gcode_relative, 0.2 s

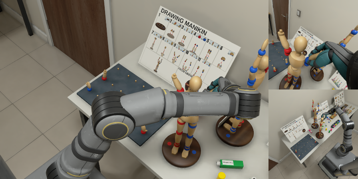R 518 -103 1165, -7 44 -89, 92 37 11, 10, tips 13 27 104, 20 49 105, 5 50 105. Base. Camera -60 -376 1885, 45 47 -76, 71 -70 -1

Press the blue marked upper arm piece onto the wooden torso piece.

G91 G1 X-0.2 Y0.2 Z-2.7 A0.0 B0.0 C0.0 S0.0
